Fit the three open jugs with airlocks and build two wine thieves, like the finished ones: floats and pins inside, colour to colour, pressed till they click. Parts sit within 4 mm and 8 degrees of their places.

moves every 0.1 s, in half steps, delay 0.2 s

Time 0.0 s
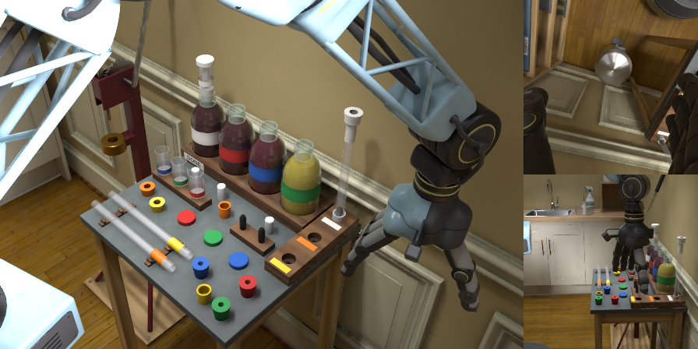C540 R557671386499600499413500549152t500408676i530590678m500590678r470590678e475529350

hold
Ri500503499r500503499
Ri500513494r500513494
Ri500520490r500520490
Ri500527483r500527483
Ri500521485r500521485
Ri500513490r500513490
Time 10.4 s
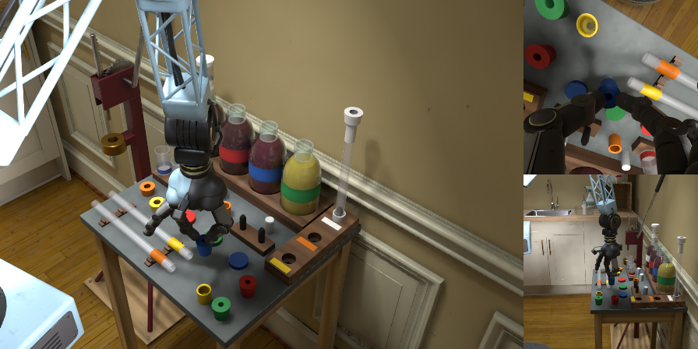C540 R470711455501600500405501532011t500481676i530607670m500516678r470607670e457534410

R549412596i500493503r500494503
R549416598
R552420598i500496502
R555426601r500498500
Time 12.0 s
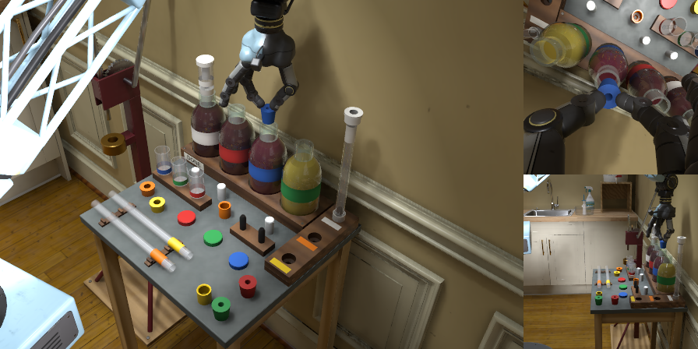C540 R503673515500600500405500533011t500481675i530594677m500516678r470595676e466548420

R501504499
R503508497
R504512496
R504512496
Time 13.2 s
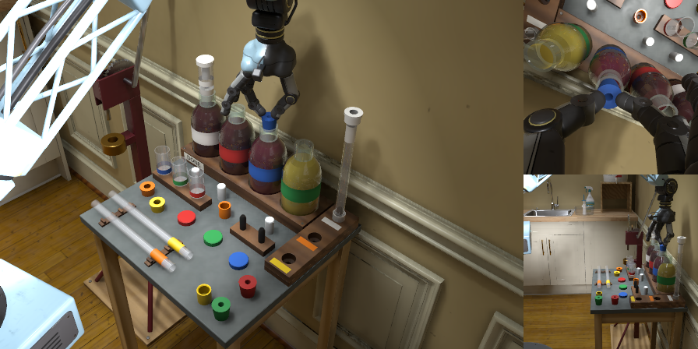C540 R503679514500600500405500533012t500481676i530594677m500516678r470595676e467550421

R499512499
R500512500
R500512500
R500518500
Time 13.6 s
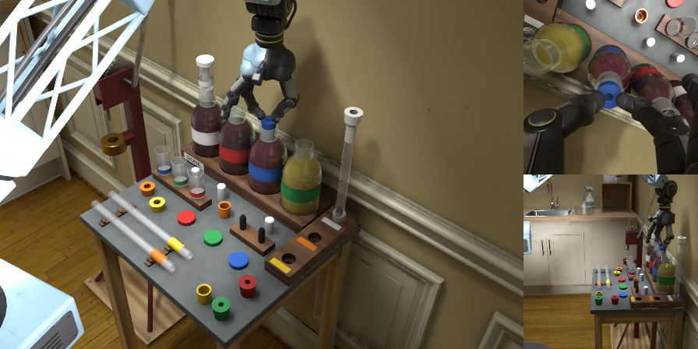C540 R503681514501600500405500532012t500481676i530594677m500516678r470595676e468551422

R500522500
R501526499
R501530499
R501534499499500501500
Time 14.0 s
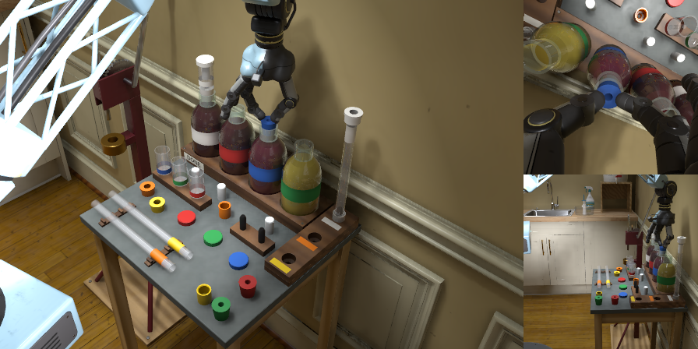C540 R503681515501600501405501532012t500481675i530594677m500516678r470595676e468551422

R501538499
R501540499
R501504501500500500500
hold
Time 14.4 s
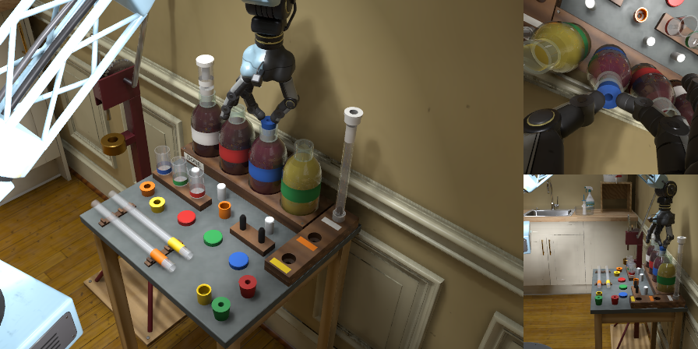C540 R503681515501600501405500532013t500481675i530594677m500517677r470595676e468551422

hold
R501504499
hold
hold
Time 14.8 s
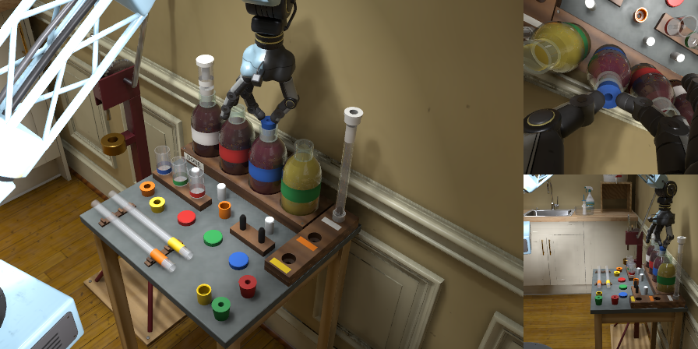C540 R503681515500600501405500532013t500481675i530594677m500517678r470595676e468551422

R501502499499500501500t500515495i500501499m500478490
R500500497t500509497i500511495m500486494r500510495
Rt500500499i500520489m500498498r500520489
Rt500495500i500525484m500505500r500523486
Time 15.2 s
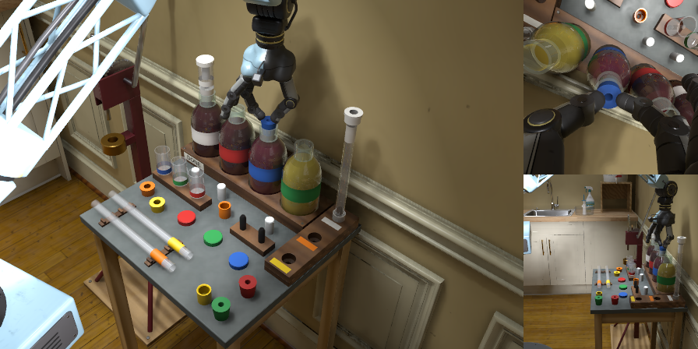C540 R503681515499600500405499532013t500481675i530597675m500517678r470597675e468551422

Rt500494500i500519486m500506500r500519487
R501498499t500494501i500512490m500506501r500511491
R500488494t500495501m500503500
R498478487t500498501i500502498m500501500
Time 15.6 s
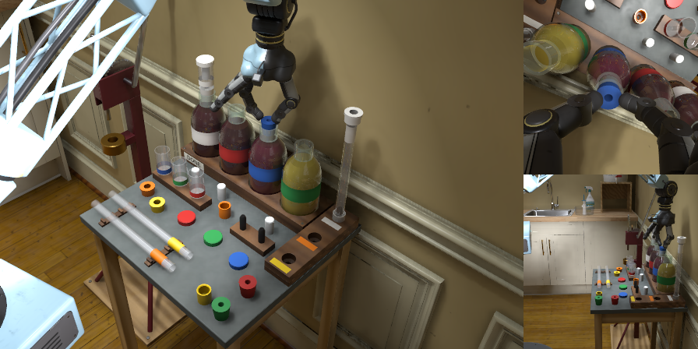C540 R503681514500600500405500532023t500476675i530622659m500522678r470622659e468551422

R492488459t500500501
R489508428t500501500
R489528400
R487540384
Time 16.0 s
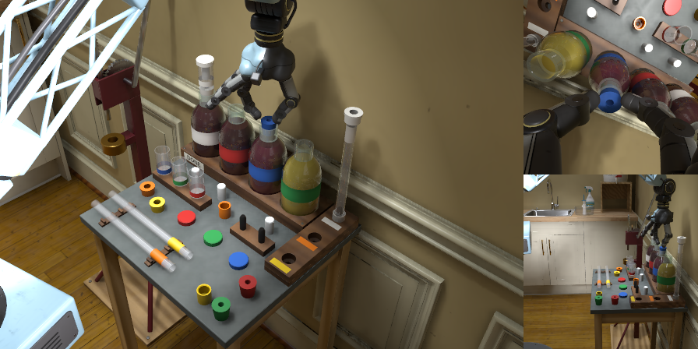C540 R502679506500600500405500532025t500474676i530624657m500523678r470624657e467545416

R486550374
R485554376
R485558379
R483560380
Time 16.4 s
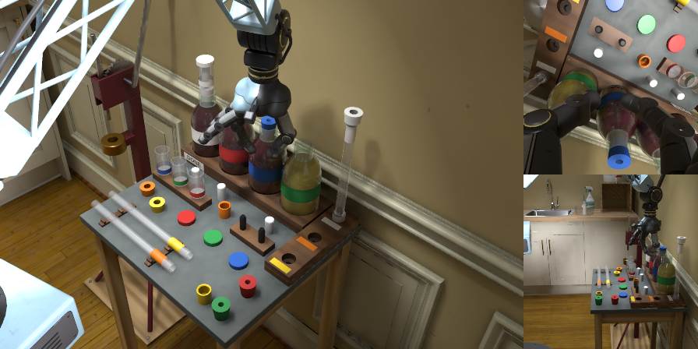C540 R499689481500600500405500532025t500475676i530624657m500523678r470624657e467538405

R486562380
R486564380
R486568386
R486572388
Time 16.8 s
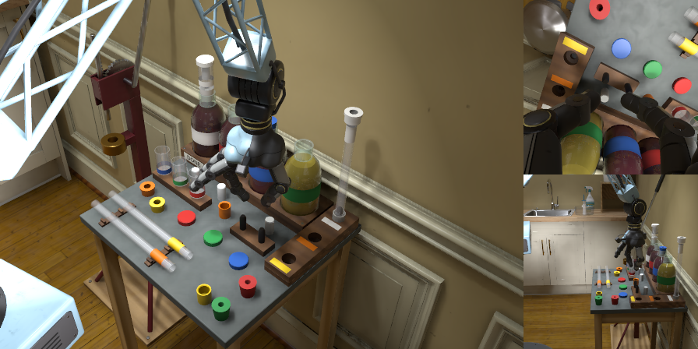C540 R496702457500600501405499532025t500475676i530624657m500523678r470624657e469535399

R486576403
R489576420
R494564449499500499500
R497548475
